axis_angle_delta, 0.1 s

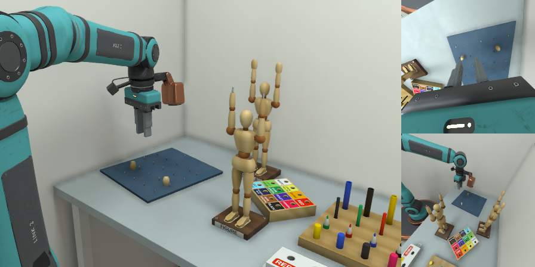R 514 204 184, 0 -1 -100, 9 100 -1, 26. Camera -200 -627 577, 71 61 -34, 66 -75 2

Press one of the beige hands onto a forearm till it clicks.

position: 1.8 4.8 -4.0; rotation: 0.10 0.06 0.99 4.5
